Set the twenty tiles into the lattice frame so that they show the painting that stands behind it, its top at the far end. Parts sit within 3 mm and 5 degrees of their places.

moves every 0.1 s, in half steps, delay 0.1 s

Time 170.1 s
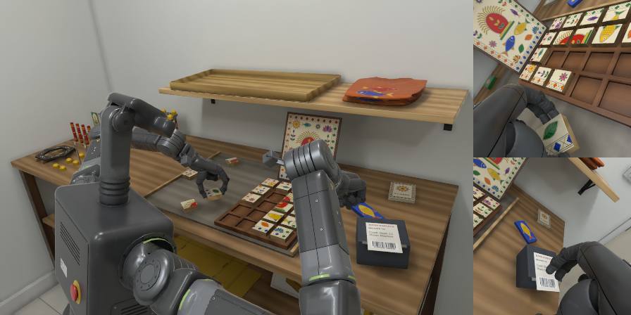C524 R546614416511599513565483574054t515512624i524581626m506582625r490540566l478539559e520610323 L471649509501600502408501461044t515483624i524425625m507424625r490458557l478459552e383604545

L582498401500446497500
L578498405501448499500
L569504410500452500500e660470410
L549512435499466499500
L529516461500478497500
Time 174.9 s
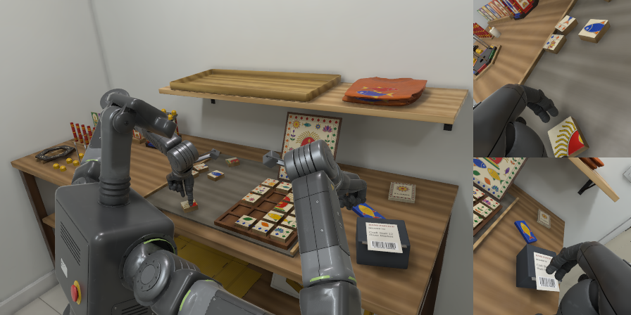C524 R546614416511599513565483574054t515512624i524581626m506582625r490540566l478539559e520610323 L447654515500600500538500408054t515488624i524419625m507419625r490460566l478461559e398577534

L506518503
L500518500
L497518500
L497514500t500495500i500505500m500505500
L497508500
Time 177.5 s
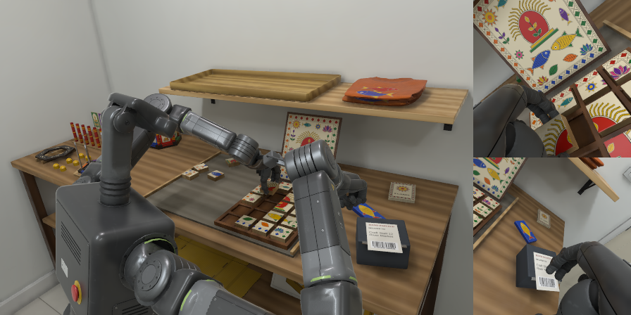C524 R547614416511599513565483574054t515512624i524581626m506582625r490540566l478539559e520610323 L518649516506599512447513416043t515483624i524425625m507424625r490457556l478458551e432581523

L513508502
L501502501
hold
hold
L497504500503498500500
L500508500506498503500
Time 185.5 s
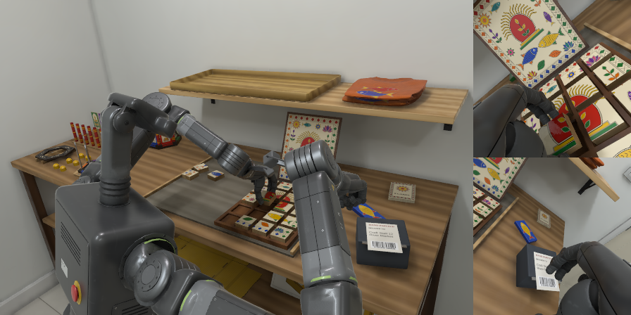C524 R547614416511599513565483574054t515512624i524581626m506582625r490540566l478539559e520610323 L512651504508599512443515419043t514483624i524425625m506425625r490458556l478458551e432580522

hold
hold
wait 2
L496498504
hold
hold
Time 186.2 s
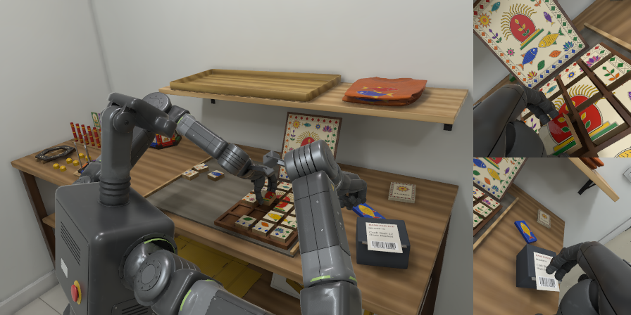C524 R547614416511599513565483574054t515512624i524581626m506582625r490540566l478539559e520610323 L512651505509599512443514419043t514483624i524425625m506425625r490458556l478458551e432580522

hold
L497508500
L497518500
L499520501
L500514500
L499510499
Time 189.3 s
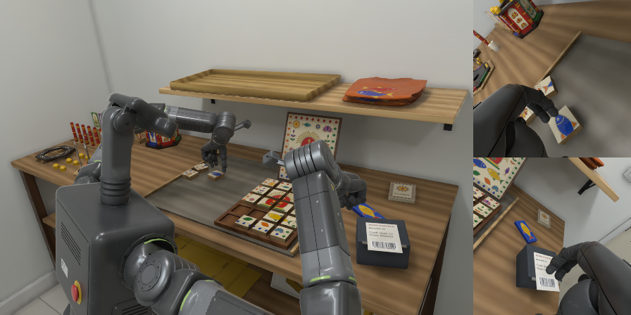C524 R546614416511599513565483574054t515512624i524581626m506582625r490540566l478539559e520610323 L469649564500600501560500420054t515488624i524419625m506419626r490459566l479460559e407586537

L488522511e504506502
hold
L499500499500500500500
hold
hold
L500510500
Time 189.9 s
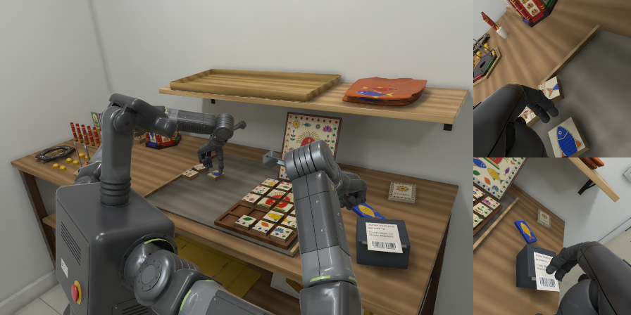C524 R546614416511599513565483574054t515512624i524581626m506582625r490540566l478539559e520610323 L466653568500600500568500427054t515488624i524419625m506419626r490459566l479460559e407588538

L500522500
L500526500
L500522500t500497500i500503500m500503500
L500514500t500495500i500505500m500505500
L497508500t500495500i500505500m500505500
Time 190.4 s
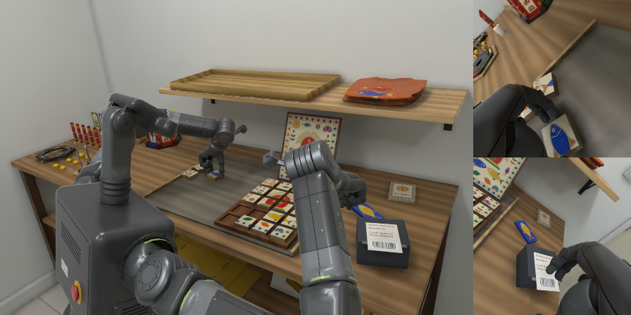C524 R546614416511599513565483574054t515512624i524581626m506582625r490540566l478539559e520610323 L466658568500600500568500427053t515488624i524420625m506420626r490459566l479460559e408590539

L497504500t500495500i500505500m500505500
Lt500501500i500505500m500505500
Lt500496500i500501500m500502500
L499496499t500491499i499502500m500503499r500500498l500500498
L499478499t501486498i499503499m500504498r500500497
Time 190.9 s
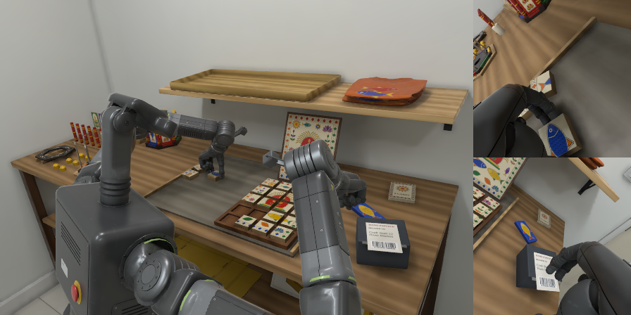C524 R546614416511599513565483574054t515512624i524581626m506582625r490540566l478539559e520610323 L466659568500600500568500427045t515485625i524425626m506425626r490459566l479460559e408591539

L499458496500504500500i499505499l501500497
L508444479501522499500t501487498i500507499m500507498r500500497
L518444458503546500500t501488498r500500497l501499498e479466489
L530462436504570502500l500500498e472468491
L536484422504586502500i499507499r500500497l500500498e470478495
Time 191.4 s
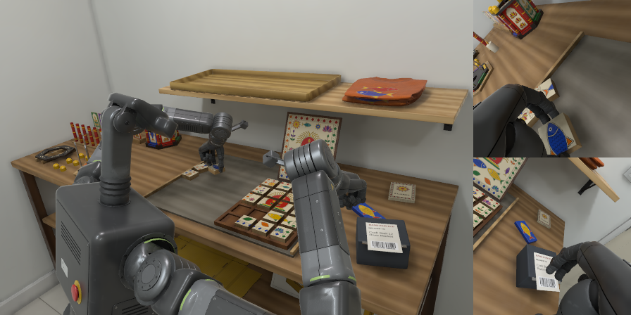C524 R546614416511599513565483574054t515512624i524581626m506582625r490540566l478539559e520610323 L469649563500600501551501414043t515483624i524425625m507425625r490460561l479460555e405586538

L538498415504594502500e467490500
L538498415503596500500r500499497l500499498e470494501
L538498415503596500500e470500503
L538498415504594499500e470506506
L539498416504594496500r499499498l500499498e470512509
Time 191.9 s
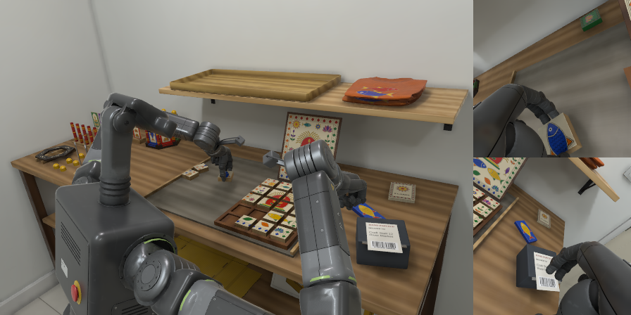C524 R546614416511599513565483574054t515512624i524581626m506582625r490540566l478539559e520610323 L479649542501600505472505404043t515483624i524425625m507425625r490459558l479459553e398583537

L538498418503594497500e474518511
L538498418502594496500e479518509
L538498418502594496500e484518509
L538498418500596494500e493522510
L536498419500594494500e507520507
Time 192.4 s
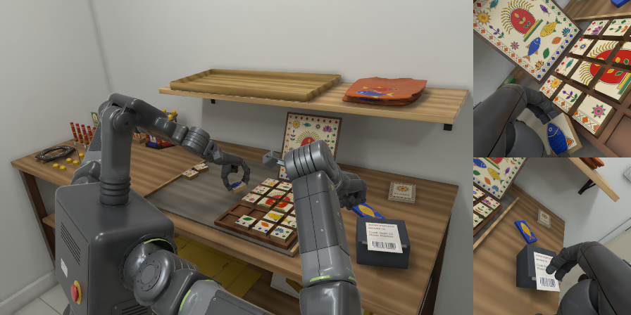C524 R546614416511599513565483574054t515512624i524581626m506582625r490540566l478539559e520610323 L489649520508600505411509456043t515483624i524425625m507425625r490458556l478458551e392586539

L536498422499592496500e520518506
L536500425497588494500e534524507
L539498428497586494500
L536500430497582494500
L529506443496566496500
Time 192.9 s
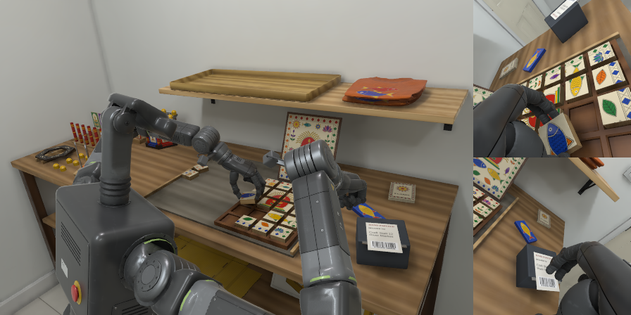C524 R547614416511599513565483574054t515512624i524581626m506582625r490540566l478539559e520610323 L499649501512599497406512532043t515483624i524425625m507425625r490458556l478458551e398592541

L518514461496546498500
L509512480497526497500
L502504493499510499500
hold
hold
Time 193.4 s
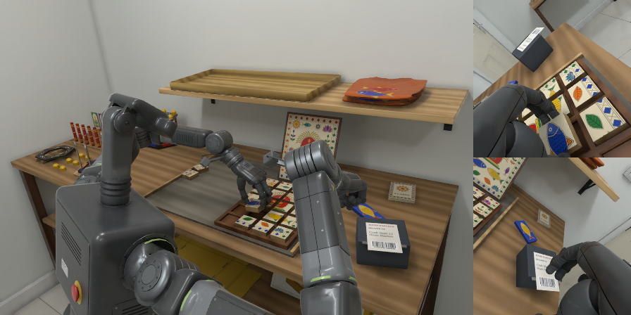C524 R547614416511599513565483574054t515512624i524581626m506582625r490540566l478539559e520610323 L503651493512599492419514557043t515483624i524425625m507425625r490458556l478458551e407601542

hold
L500504500497500503500
L501510499494500505500
L499516499
L497516500
L497514500e500500500
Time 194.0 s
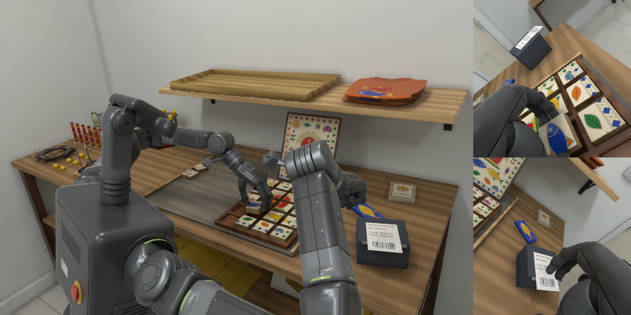C524 R547614416511599513565483574054t515512624i524581626m506582625r490540566l478539559e520610323 L503653493509599489419514557043t515483624i524425625m507425625r490458556l478458551e408603543

L497510500
L497506500
L497506500t500491499i500505499m500505499r500499500
Lt500497500i500502500m500502500
L499502501t500501500i500499500m500499500r500501500
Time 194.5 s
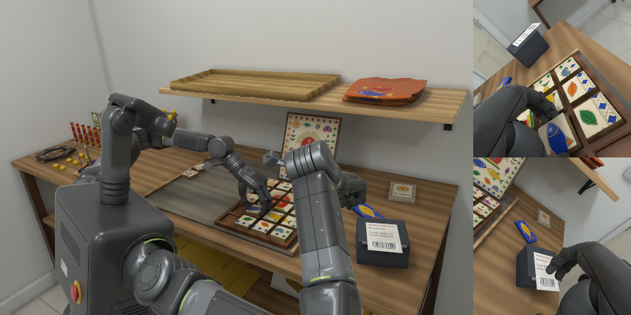C524 R546614416511599513565483574054t515512624i524581626m506582625r490540566l478539559e520610323 L503656493509599489419514557044t515483624i524425625m507425625r490458556l478458551e408603543

Lt500501500i500498500m500499500r500501500
Lt500502500i500498500m500498500
L497498500t500502500i500497500m500497500
Lt500504500i500496500m500496500
Lt500504500
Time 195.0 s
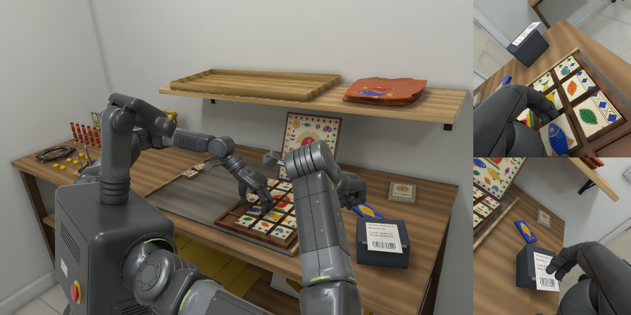C524 R547614416511599513565483574054t515512624i524581626m506582625r490540566l478539559e520610323 L503656493509599489419514557049t515486624i524422625m507422625r490459556l478458551e408603543

L497494500
L497478500t500501500
L493462507500498500500t500499500r500501502l500501502
L476458539501486501500r500501506l500501503
L455466575503474503500r500501505l501502506e430482508
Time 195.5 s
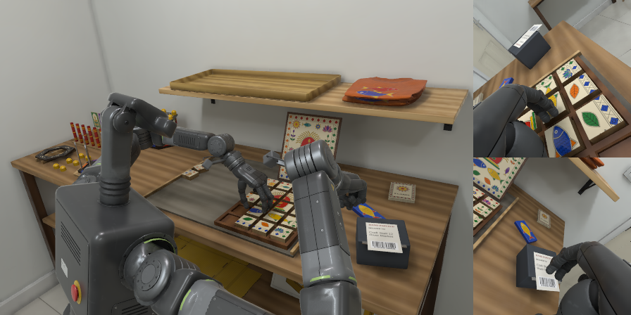C524 R547614416511599513565483574054t515512624i524581626m506582625r490540566l478539559e520610323 L503653493509599489419514557055t515489624i524419625m507419625r490459556l478459551e408602542

L438480603503464503500l500501504e406488509
L432492614503460503500r500499504e399498507
L430498618503458503500r500500504l500500502e401504500
L432500617503460506500r500499503
L432498617503460506500r500500502l501500502
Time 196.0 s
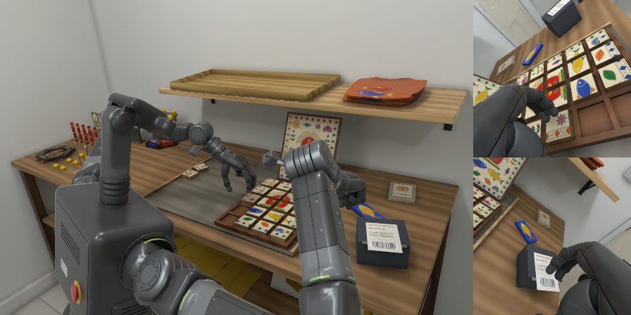C524 R546614416511599513565483574054t515512624i524581626m506582625r490540566l478539559e520610323 L489649518510599494405511530054t515488624i524419625m507419625r490459564l478460557e385600544

L432498617503458506500
L430498618503458506500e434514488
L430496618503458506500l500500501
L432498617503458506500
L432498617501458507500
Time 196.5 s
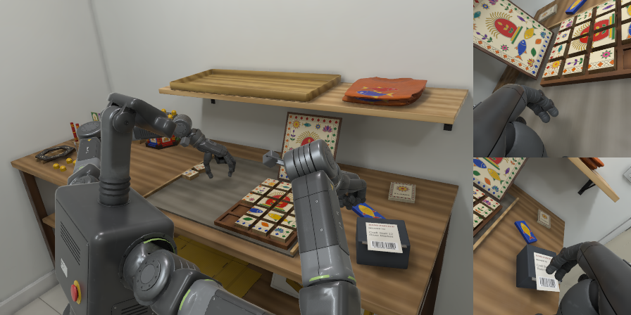C524 R546614416511599513565483574054t515512624i524581626m506582625r490540566l478539559e520610323 L472649548506600499400506495054t515488624i524419625m507419625r490459566l479460559e367605542

L433498618500458506500
L434498617500460506500e479506492
L435502611501460504500e486500494
L441506600501464504500
L460520568501476504500
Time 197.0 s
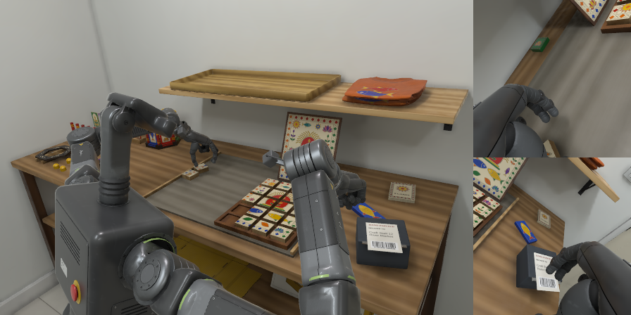C524 R546614416511599513565483574054t515512624i524581626m506582625r490540566l478539559e520610323 L455649578502600499409502459054t515488624i524419625m507419625r490459566l478460559e359608540

L479528536500486503500
L491522514
hold
hold
hold
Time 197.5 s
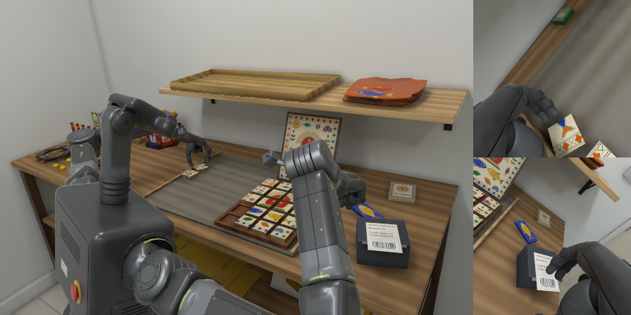C524 R546614416511599513565483574054t515512624i524581626m506582625r490540566l478539559e520610323 L449654588500600499414500448054t515488624i524419625m507419625r490459566l478460559e359609540

L500496497
hold
L502496496
hold
L502496496
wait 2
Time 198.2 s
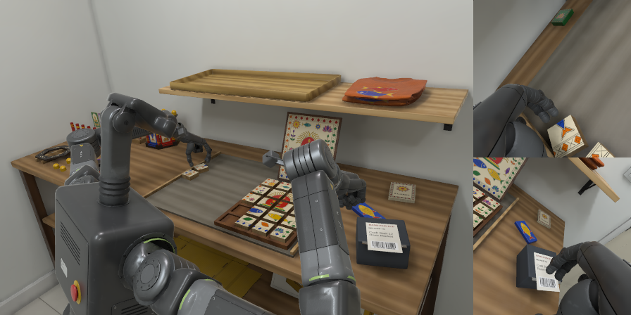C524 R546614416511599513565483574054t515512624i524581626m506582625r490540566l478539559e520610323 L449654588500600499414500448054t515488624i524419625m507419625r490459566l478460559e359609540

hold
L499508501503502500500
L497520506
L498526504
L499522501t500497500i500503500m500503500
L499512499t500495500i500505500m500505500
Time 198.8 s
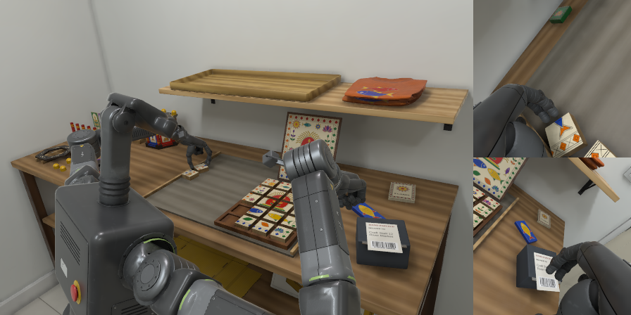C524 R546614416511599513565483574054t515512624i524581626m506582625r490540566l478539559e520610323 L449657588500600501414500449054t515488624i524419625m507419625r490459566l478460559e359610540

L499508499t500495500m500505500
Lt500495500i500505500m500505500
Lt500501500i500505500m500501500
Lt500497500i499501500m500502500
L499494499t500492499i499503500m499503499r500500498l501500498
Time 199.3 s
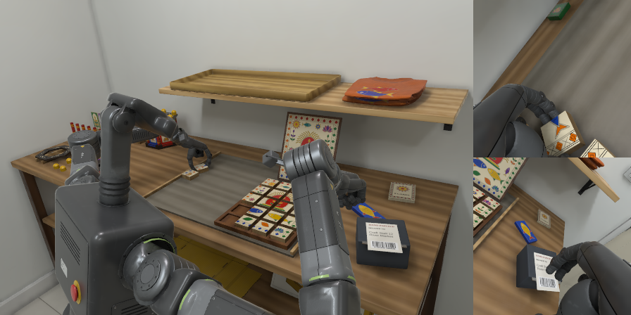C524 R546614416511599513565483574054t515512624i524581626m506582625r490540566l478539559e520610323 L449659589500600501414500449046t515485625i524425626m507424626r490459566l478460559e359611540

L497478497t501487498i499504499m499505498r500500497
L502458493500502500500l501500497
L514444468501512499500t500488498i500507498m500507498r500500497
L529444437500524497500i500507499r500500497l500500498
L544462404502536496500m500507499l500500498e504488499
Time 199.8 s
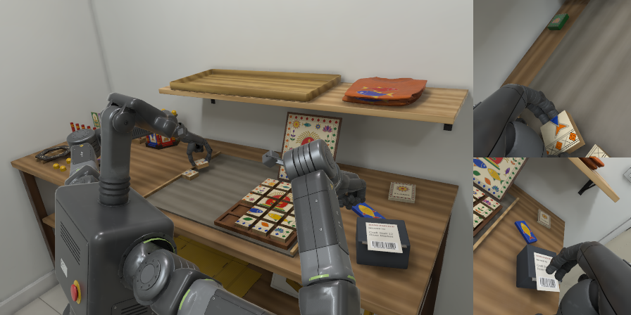C524 R546614416511599513565483574054t515512624i524581626m506582625r490540566l478539559e520610323 L451652585501600501411501454043t515483624i524424625m506424625r490460562l479460556e359610540

L554484386502544496500r500500497l500499498e506488500
L559496376503548494500e511490503
L559498373500548494500r500499497l500499498e521494508
L557498374499548493500e529488508
L557500374499548493500
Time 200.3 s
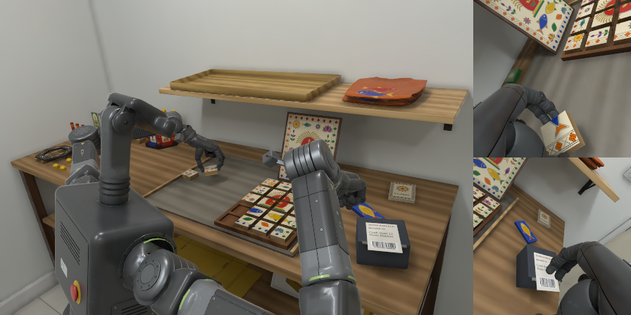C524 R546614416511599513565483574054t515512624i524581626m506582625r490540566l478539559e520610323 L465648556505600501401505490043t515483624i524425625m506425625r490459558l479459553e361607540

L559498376499548493500r500499498l500499498
L560498372497548494500
L559498376497548494500e569482512
L559500376497548494500r499499499e579480511
L556500381497546494500e583486507
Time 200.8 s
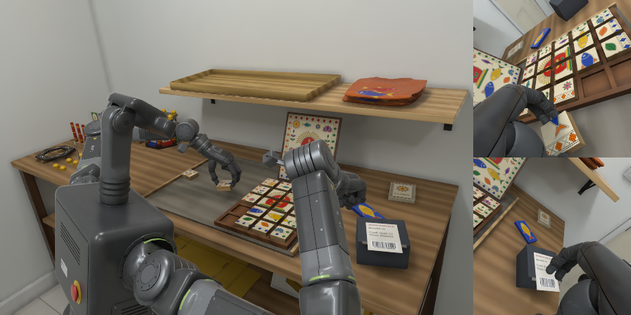C524 R546614416511599513565483574054t515512624i524581626m506582625r490540566l478539559e520610323 L480649524510599497406510532043t515483624i524425625m506425625r490458556l478458551e374603543

L551502391497542494500e582494505
L536508419496532496500e568502502
L523512448497520497500
L509510478497510497500
L502504493
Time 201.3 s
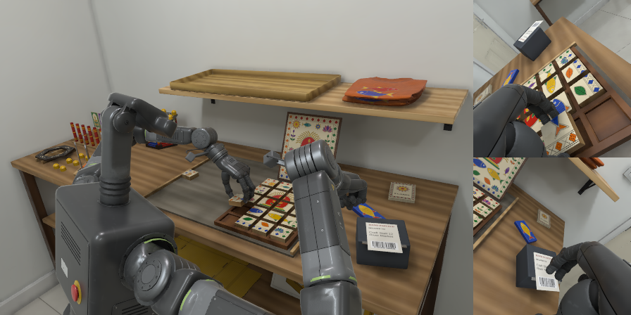C524 R547614416511599513565483574054t515512624i524581626m506582625r490540566l478539559e520610323 L491651503511599493419513557043t515483624i524425625m506425625r490457556l478458551e392601544

hold
hold
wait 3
L496498501
hold
hold
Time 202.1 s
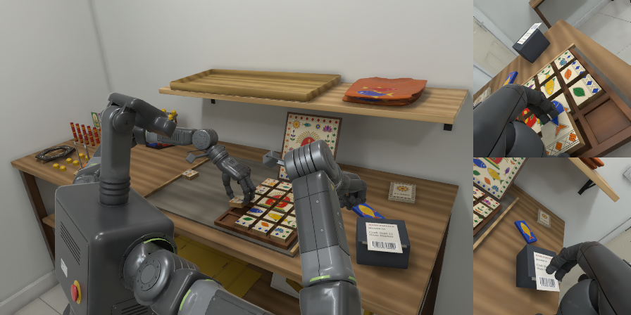C524 R546614416511599513565483574054t515512624i524581626m506582625r490540566l478539559e520610323 L491651503512599492419514557043t515483624i524425625m506425625r490457556l478458551e393602545

L497498500
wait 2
L500508500
L501516499
L501520499
L500516500
L497510500
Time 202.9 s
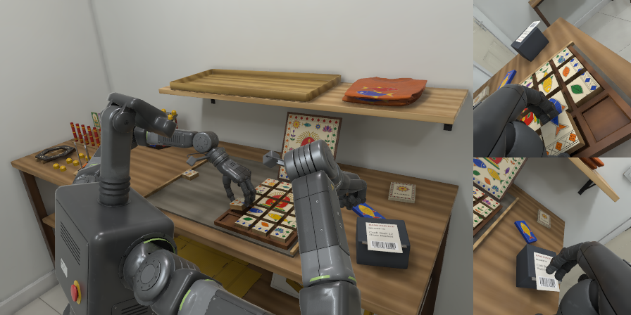C524 R546614416511599513565483574054t515512624i524581626m506582625r490540566l478539559e520610323 L491654503512599492419514557043t515483624i524425625m506425625r490457556l478458551e393604545

L497506500t501491499i499505500m500505499
Lt500497500i500502500m500502500
L497502500t500501500i500499500m500499500
Lt500501500m500499500
L497500500t500502500i500498500m500498500
